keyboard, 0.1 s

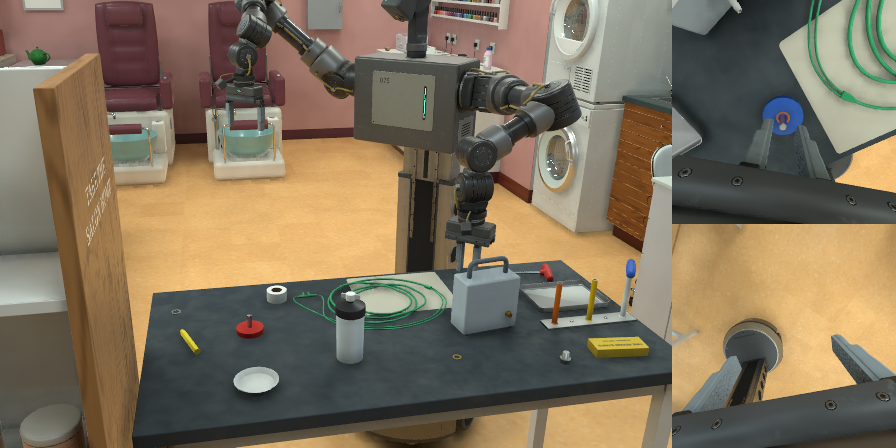R -277 418 1982, 0 100 0, -84 0 55, 110. L 328 661 1459, 0 100 0, -84 0 54, 27. Base. Camera 723, 0 35 94, 100 0 0

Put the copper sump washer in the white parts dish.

L> f2
